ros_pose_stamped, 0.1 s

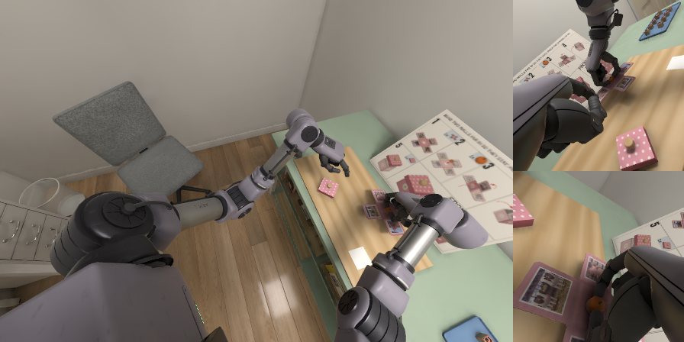R 710 -65 59, 0 0 -100, 70 72 0, 8, tips 15 29 108, 22 58 109, 5 45 65, -12 42 58, -28 40 52. L 597 167 139, 13 -20 -97, -56 80 -24, 0, tips 32 -78 94, 26 -110 122, 5 -40 64, -11 -37 59, -27 -36 54. Base. Camera 198 55 680, 28 41 -87, 82 -57 0
right_pose: {position: {x: 0.7095, y: -0.0649, z: 0.0588}, orientation: {x: 0.377, y: 0.926, z: 0.000, w: 0.001}}
right_gripper: {position: 0.0080}
right_thumb: {thumb_x: 0.0154, thumb_y: 0.0286, thumb_z: 0.1081}
right_index: {index_x: 0.0219, index_y: 0.0585, index_z: 0.1094}
right_middle: {middle_x: 0.0050, middle_y: 0.0446, middle_z: 0.0647}
right_ring: {ring_x: -0.0116, ring_y: 0.0417, ring_z: 0.0575}
right_little: {little_x: -0.0276, little_y: 0.0395, little_z: 0.0518}
left_pose: {position: {x: 0.5973, y: 0.1672, z: 0.1393}, orientation: {x: -0.298, y: 0.947, z: -0.116, w: 0.034}}
left_gripper: {position: 0.0000}
left_thumb: {thumb_x: 0.0324, thumb_y: -0.0777, thumb_z: 0.0943}
left_index: {index_x: 0.0265, index_y: -0.1101, index_z: 0.1215}
left_middle: {middle_x: 0.0050, middle_y: -0.0403, middle_z: 0.0643}
left_ring: {ring_x: -0.0112, ring_y: -0.0372, ring_z: 0.0588}
left_little: {little_x: -0.0268, little_y: -0.0361, little_z: 0.0544}
base: {forward: 0.0000, left: 0.0000, turn_left: 0.000}

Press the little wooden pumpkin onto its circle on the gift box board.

right_pose: {position: {x: 0.6949, y: -0.0633, z: 0.0588}, orientation: {x: 0.303, y: 0.953, z: 0.000, w: 0.001}}
right_gripper: {position: 0.0000}
right_thumb: {thumb_x: 0.0158, thumb_y: 0.0333, thumb_z: 0.1067}
right_index: {index_x: 0.0219, index_y: 0.0539, index_z: 0.1072}
right_middle: {middle_x: 0.0050, middle_y: 0.0447, middle_z: 0.0647}
right_ring: {ring_x: -0.0114, ring_y: 0.0410, ring_z: 0.0582}
right_little: {little_x: -0.0274, little_y: 0.0396, little_z: 0.0517}
left_pose: {position: {x: 0.5971, y: 0.1671, z: 0.1392}, orientation: {x: -0.298, y: 0.947, z: -0.116, w: 0.034}}
left_thumb: {thumb_x: 0.0324, thumb_y: -0.0776, thumb_z: 0.0943}
left_index: {index_x: 0.0263, index_y: -0.1108, index_z: 0.1208}
left_middle: {middle_x: 0.0050, middle_y: -0.0395, middle_z: 0.0649}
left_ring: {ring_x: -0.0107, ring_y: -0.0376, ring_z: 0.0591}
